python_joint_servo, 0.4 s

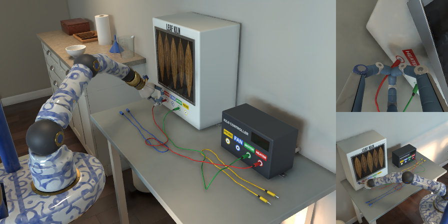R joints -46 62 -8 59 138 -37 -42, 679 394 51, 67 -6 -74, 30 -89 35, 1, tips 0 -9 133, 4 3 130, -9 6 133. Torso joints 537. Base. Camera -9 -946 758, 42 78 -46, 87 -50 -5
arm.servo_j([-0.808, 1.086, -0.146, 1.035, 2.417, -0.643, -0.741])
arm.gripper.move(0.001)
arm.move_thumb(0.000, -0.009, 0.133)
arm.move_index(0.004, 0.003, 0.130)
arm.move_middle(-0.009, 0.006, 0.133)
torso.move(0.537)
base.move(0.000, 0.000, 0.000)

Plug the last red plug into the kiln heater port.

arm.servo_j([-0.789, 1.106, -0.134, 0.996, 2.420, -0.653, -0.762])
arm.gripper.move(0.000)
arm.move_thumb(0.000, 0.004, 0.124)
arm.move_index(-0.008, -0.004, 0.120)
arm.move_middle(0.007, -0.004, 0.119)
